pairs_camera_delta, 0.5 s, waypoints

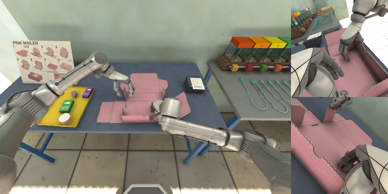R 62 113 720, 1 69 72, -29 -69 66, 75, tips 11 4 134, 25 97 135, 6 93 135, -11 92 131. L -119 -10 711, 6 85 52, -99 10 -6, 32, tips 15 -28 133, 25 -75 135, 6 -77 135, -11 -77 131. Base. Head 0 48. Camera 630, 0 -67 -74

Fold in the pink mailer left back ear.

R: position x=+2 y=+7 z=+7 rotation rx=-1.9 ry=+0.7 rz=-0.6 grip=-1 thumb thumb_x=+0 thumb_y=+0 thumb_z=+0 index index_x=+0 index_y=+0 index_z=+1 middle middle_x=+0 middle_y=+0 middle_z=+1 ring ring_x=+0 ring_y=+0 ring_z=+0 | L: position x=-11 y=-52 z=+46 rotation rx=-3.2 ry=+2.4 rz=+4.7 grip=+2 thumb thumb_x=+0 thumb_y=+2 thumb_z=+1 index index_x=+0 index_y=-2 index_z=+1 middle middle_x=+0 middle_y=+2 middle_z=+1 ring ring_x=+0 ring_y=+0 ring_z=+0 | base forward=+0 left=+0 turn_left=+0.0 | head pan=+0.2 tilt=+0.0
